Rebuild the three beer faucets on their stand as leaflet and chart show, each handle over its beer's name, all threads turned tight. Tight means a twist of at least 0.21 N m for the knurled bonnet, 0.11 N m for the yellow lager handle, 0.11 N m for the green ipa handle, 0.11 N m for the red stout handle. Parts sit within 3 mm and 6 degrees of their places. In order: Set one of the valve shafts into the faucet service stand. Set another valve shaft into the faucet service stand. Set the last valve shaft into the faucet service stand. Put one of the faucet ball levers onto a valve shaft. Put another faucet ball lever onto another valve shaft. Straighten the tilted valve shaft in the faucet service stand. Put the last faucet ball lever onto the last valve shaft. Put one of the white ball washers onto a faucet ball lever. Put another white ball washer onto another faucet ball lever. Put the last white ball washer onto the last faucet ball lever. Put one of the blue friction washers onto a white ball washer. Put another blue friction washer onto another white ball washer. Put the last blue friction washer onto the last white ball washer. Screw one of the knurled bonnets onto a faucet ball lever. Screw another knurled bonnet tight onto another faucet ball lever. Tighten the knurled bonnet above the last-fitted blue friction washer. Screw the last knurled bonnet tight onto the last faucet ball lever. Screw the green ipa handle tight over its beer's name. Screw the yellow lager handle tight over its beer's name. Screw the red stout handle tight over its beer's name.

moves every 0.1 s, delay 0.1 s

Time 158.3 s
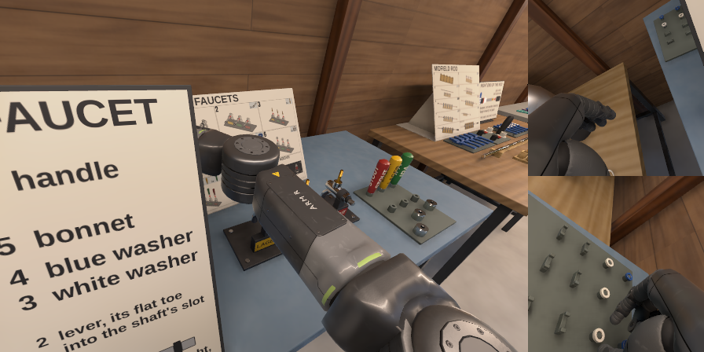C535 R397599356488598515403492479013t515527624i515566625m507543575r490540566l478539559e499556332 L404552228500600500570500429096t515512623i521394624m504394625r487393622l472396602e388548154 E455529

hold
Re499493499
Re500488498
Re500488498
hold
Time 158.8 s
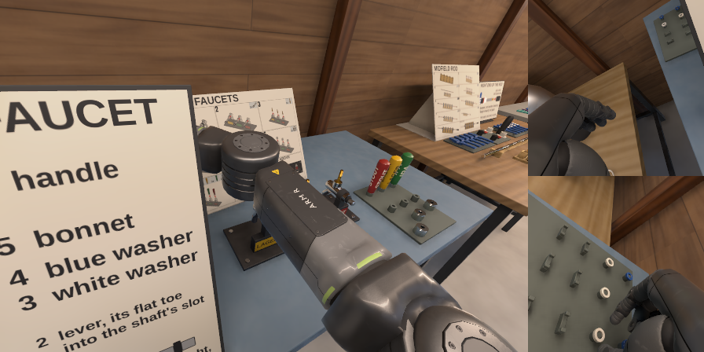C535 R397599356488598515403492479013t515527624i515566625m507543575r490540566l478539559e499553332 L404552228500600500570500429096t515512623i521394624m504394625r487393622l472396602e388548154 E455529

hold
hold
R501504500
R500510500
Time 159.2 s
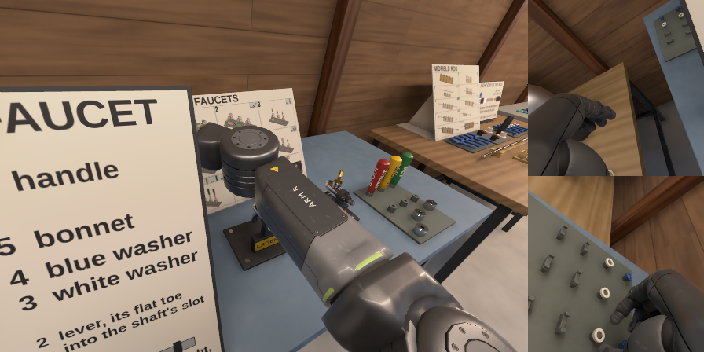C535 R397599356488598515403492479013t515527624i515566625m507543575r490540566l478539559e499552332 L404553228500600500570500429096t515512623i521394624m504394625r487393622l472396602e388548154 E455529

R500514500e498505498
R501512500500500501500
R502507500
hold
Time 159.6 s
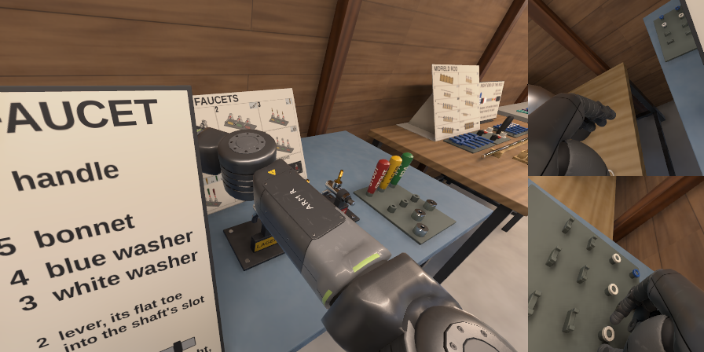C535 R396604356488598515403491479013t515527624i515566625m507543575r490540566l478539559e499554332 L404553228500600500570500429096t515512623i521394624m504394625r487393622l472396602e388548154 E455529

hold
Rt500504500i500498500
Rt500506500i500496500
Rt500506500
